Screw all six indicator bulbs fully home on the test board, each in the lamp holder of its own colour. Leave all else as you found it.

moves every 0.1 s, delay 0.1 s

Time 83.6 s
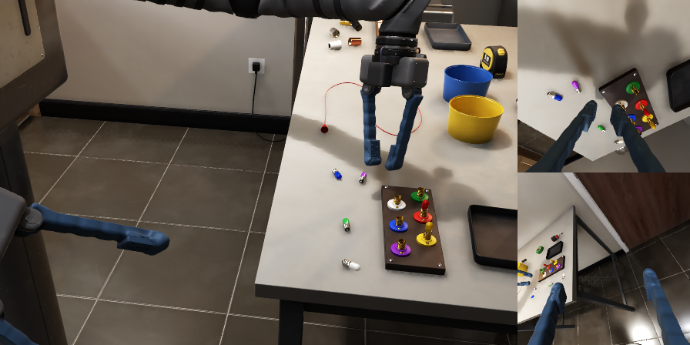C532 R472596342580560509479542412124e350600323 L550624453492592461576481438024e497577540

L489514518493465521500
L491515515495475516500
L495511509497486509500
hold
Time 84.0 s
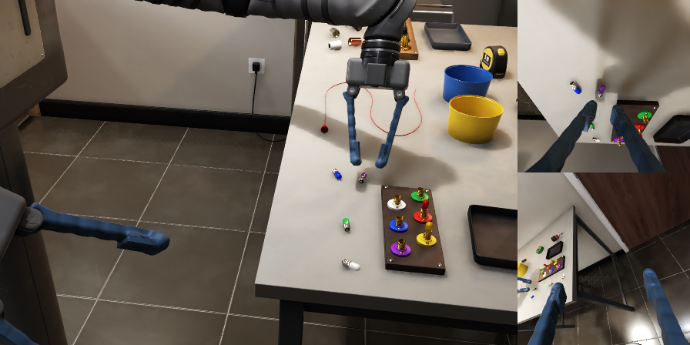C532 R472596342580560509479542412124e350600323 L547628459489587451596497473024e493580548

hold
hold
L499507501500505500500
L499513501500509500500
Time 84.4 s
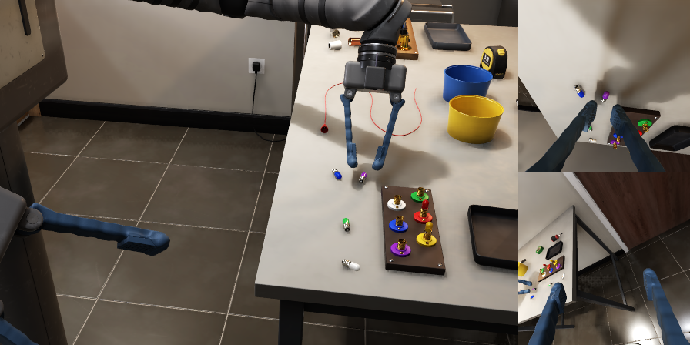C532 R472596342580560509479542412124e350600323 L546629460489586450598500478024e492581550

L499516501500510501500
L499513500
L500509500500503500500
L500506500
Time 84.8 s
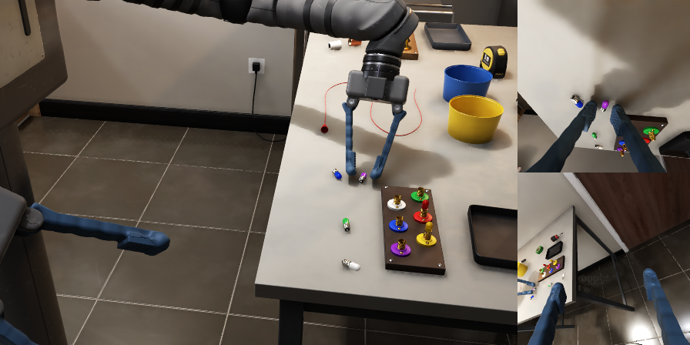C532 R472596342580560509479542412124e350600323 L546634461483586451595500469024e493583546

hold
hold
L500503500501500500490
L500503500501500500490
L500503500500500500490
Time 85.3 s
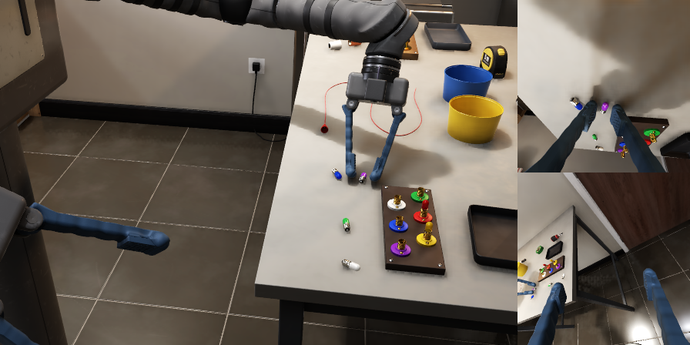C532 R472596342580560509479542412124e350600323 L546635460483586451595500468023e493583546

L500503500500500500500
L499502500500500500495
hold
hold
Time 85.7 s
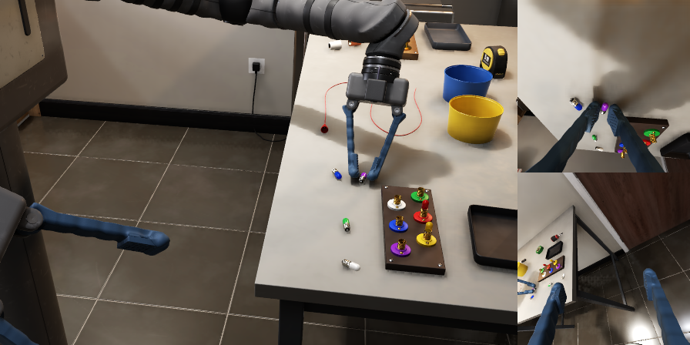C532 R472596342580560509479542412124e350600323 L546635461484586451595500468014e493583546

L500502500500500500495
hold
hold
L501493495
L501486490500497502500
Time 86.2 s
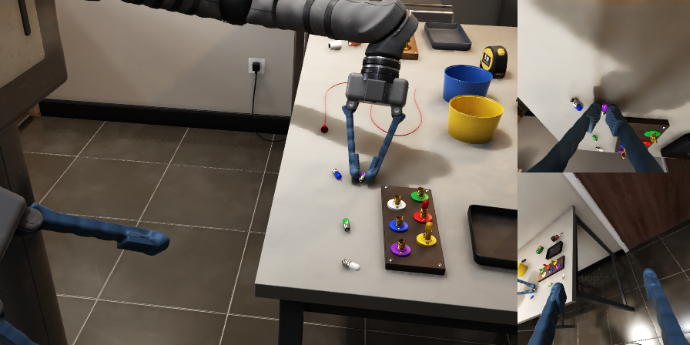C532 R472596342580560509479542412124e350600323 L546635460483586451595500468008e493583546

L502479480500486508500
L503479473500474515500
L504482468500461523500
L504485467500455529500
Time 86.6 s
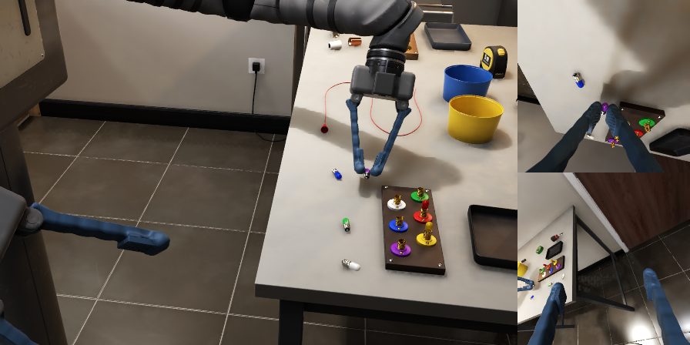C532 R472596342580560509479542412124e350600323 L546629454484584449599511487008e495580543

L504489469499451532500e506489492
L504490470499451534500
L504492472499452535500
L503493472499453537500
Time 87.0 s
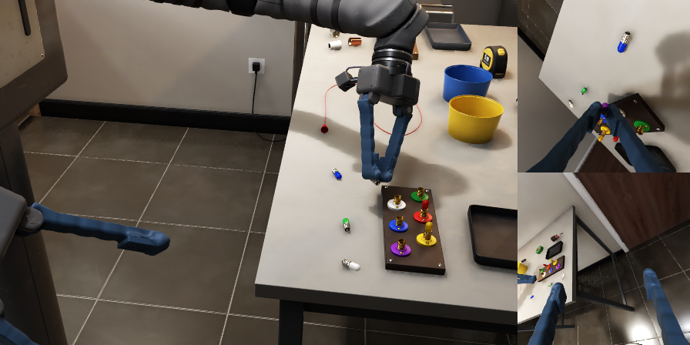C532 R472596342580560509479542412124e350599323 L547625442485578440578547541008e497577540

L503495473499454538500
L503495474498455539500
L503496474498456540500
L503496474497457542500
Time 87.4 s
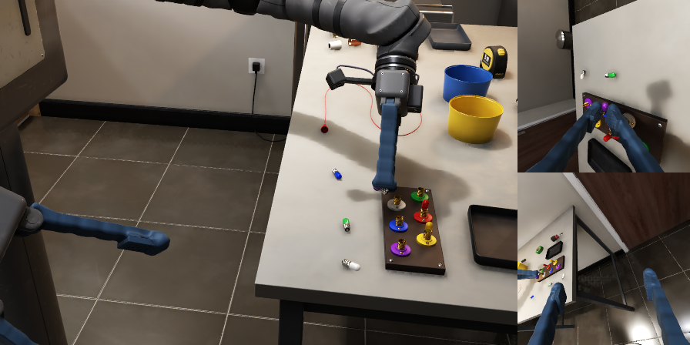C532 R472596342580560509479542412124e350599323 L548623433486571431518570569008e498575537

L503497474498458543500
L503497474497459544500e503495491
L504498474497461545500e503497490
L504499474497462545500e502504489
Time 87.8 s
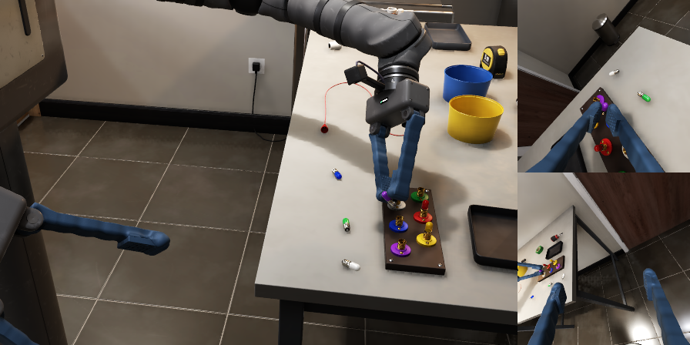C532 R472596342580560509479542412124e350599323 L549622424487563424448561559008e499574534

L503501475497464545500e500514488
L502503476497467543500e499517488
L503505479497474536500e498519488
L503508483497481527500e498516488
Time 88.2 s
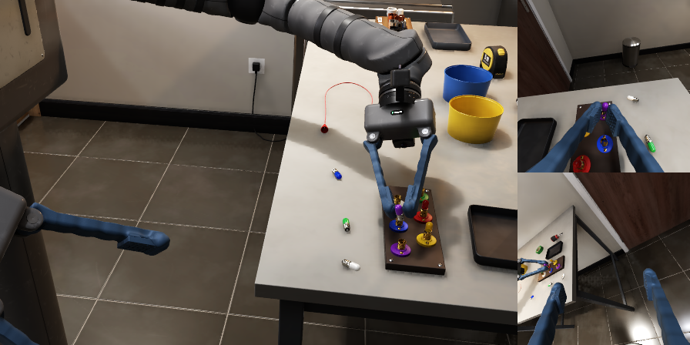C532 R472596342580560509479542412124e350599323 L550622415489555417406521526008e499577529

L502506489498489516500e498511492
hold
L500500499
hold
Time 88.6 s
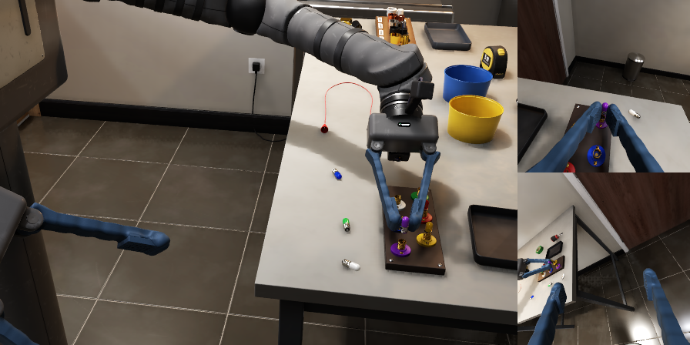C532 R472596342580560509479542412124e350600323 L550624411490552415401502513008e499581526

hold
L500504500
L500507500
L500508500
L500508500500499500500
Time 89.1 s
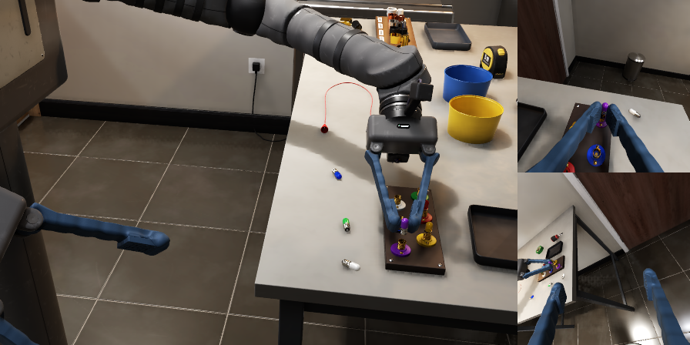C532 R472596342580560509479542412124e350600323 L550625411490552415401502513008e498582526

L500506500
L500505500500500500514
hold
hold
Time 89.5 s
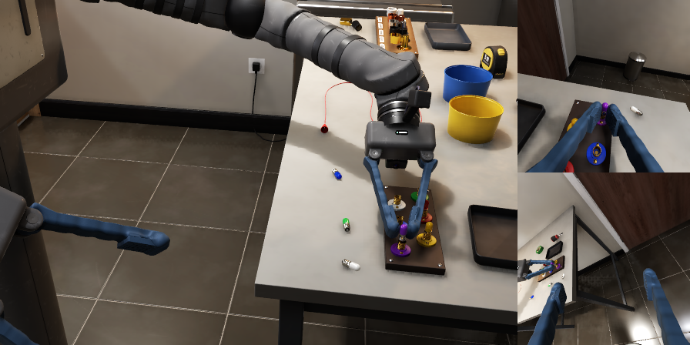C532 R472596342580560509479542412124e350600323 L550627411491552415401502513008e498583526

hold
hold
hold
L500499500509500499500
L500498500517500498500
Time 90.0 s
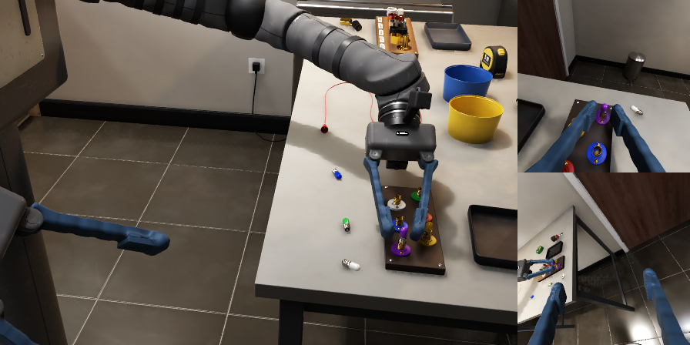C532 R472596342580560509479542412124e350600323 L550628411490552415401502513022e498582525

L500495498527500497500
L500497499532499497500
L500497500535499497500
L500499501536501495500
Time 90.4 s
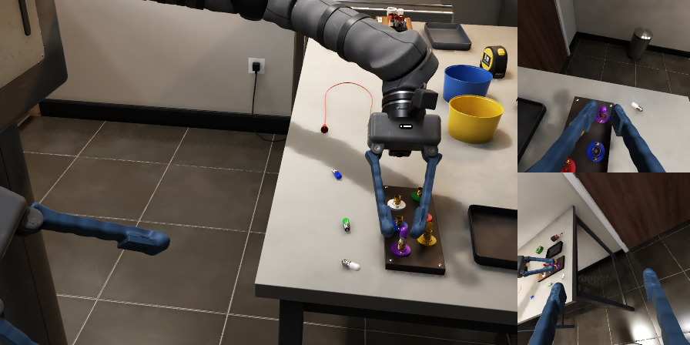C532 R472596342580560509478542412124e350599322 L550627411493576435401502514022e502565515

L501500501536513490500
L501501500536524486500
L500502499535523489500
L500502499533514493478
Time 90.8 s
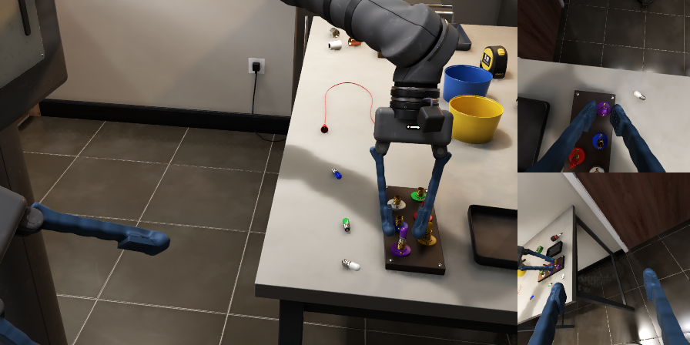C532 R472596342580560509478542412124e350599322 L551627411497596473405506531022e500555490

L499501499524505496500
L498501499514501498500
hold
hold
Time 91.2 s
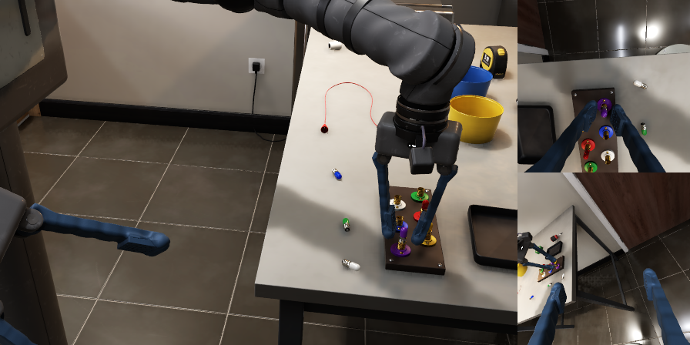C532 R472596342580560509478542412124e350599322 L550627411501600498408502539019e493555474

hold
hold
hold
L500501500500523500500
L500501500500546500500
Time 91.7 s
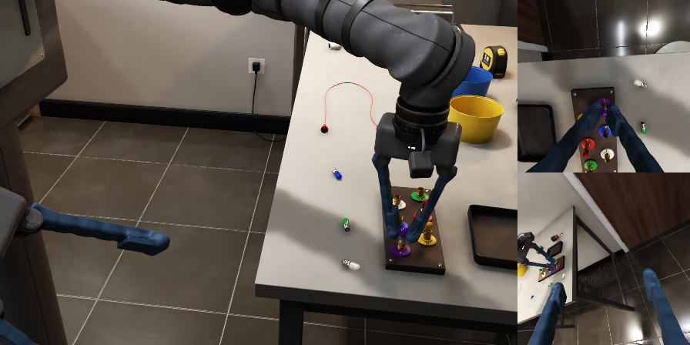C532 R472596342580560509479542412124e350600323 L550627411502600499408502540008e493555472

L500501500501564500500e500503501
L499501500501568500500e500503500
L499501500501569499500e500503500
L499501500501569500500e500504501
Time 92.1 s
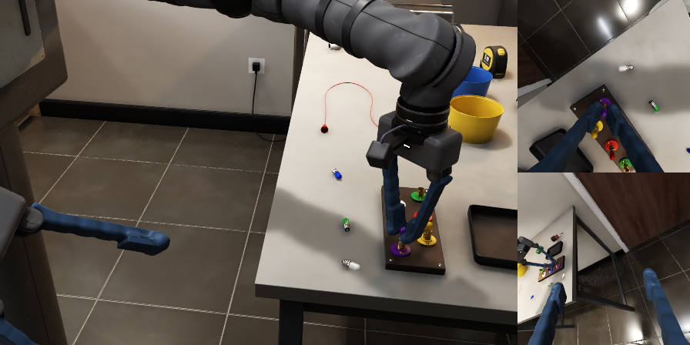C532 R472596342580560509479542412124e350600323 L551627411502600499458501591008e493556472

L499501500501569500500
L499501500501569500500
L499501500501569500500
L499501500501569500500
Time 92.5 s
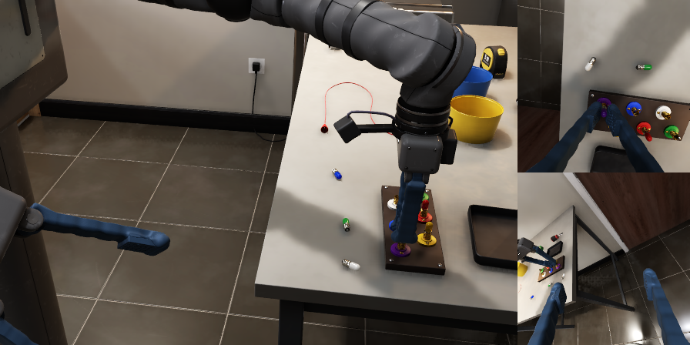C532 R472596342580560509479542412124e350600323 L551627411502600499529500596008e493558472

L499501500501569500500
L499501500501569499500
L499501500501569499500e501502503
L499501501501569500500e501501502
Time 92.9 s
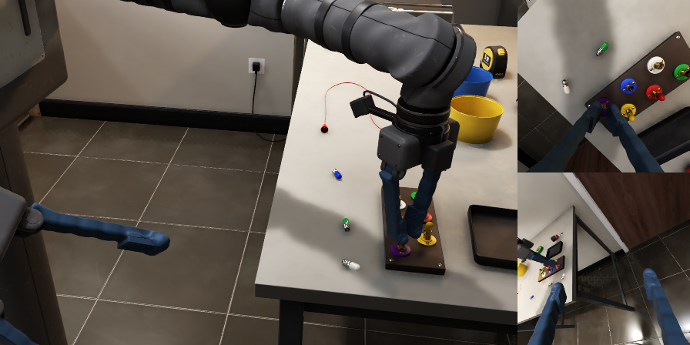C532 R472596342580560509479542412124e350600323 L550627411502600499594499533008e493560473

L500501501501569500500
L500501501501569500500
L500501500501569500500
L500501500501569499500
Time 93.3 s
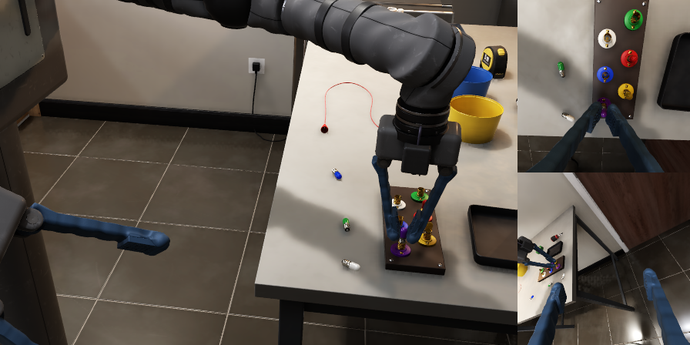C532 R472596342580560509479542412124e350600323 L550627411501600499592498462008e493560472

L500501500501569499500
L500501500500568499500e502502504
L500501500501568500500
L500501500501568500500
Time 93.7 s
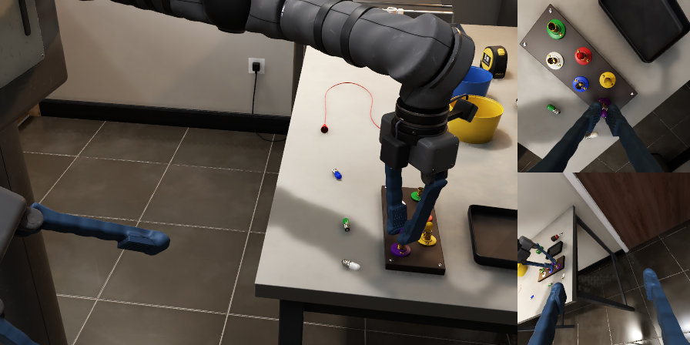C532 R472596342580560509479542412124e350600323 L550627411501600499534499406008e492562472

L500501500501569499500
L500501500500569499500
L500501500500569499500
L500501500501565500510
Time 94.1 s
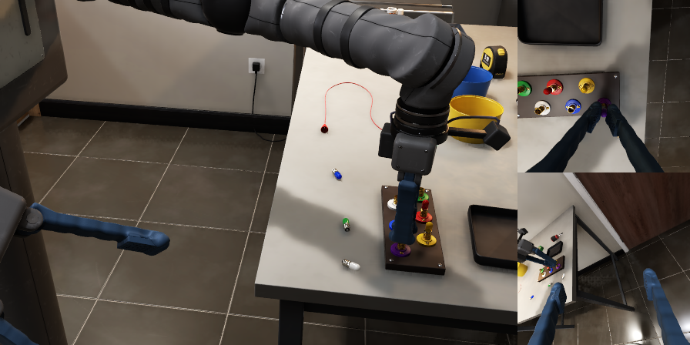C532 R472596342580560509479542412124e350600323 L550627411502600499444500417008e492564473

L500501500501546500508
hold
hold
L500500500499497500500e502497503
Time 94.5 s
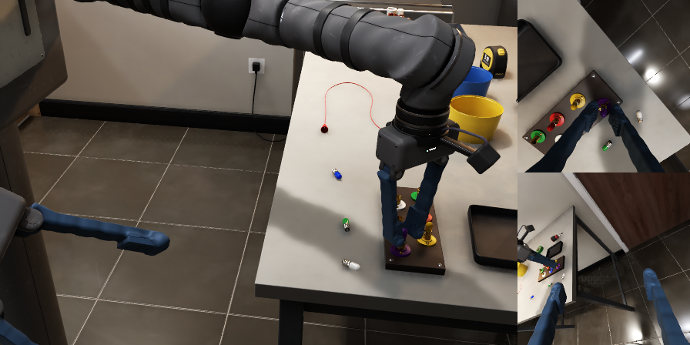C532 R472596342580560509479542412124e350600323 L550628411501600500411501455018e492564472

L500500499499477500500
L501500500499455500500
L500500500499438500500
L500500500499432501500
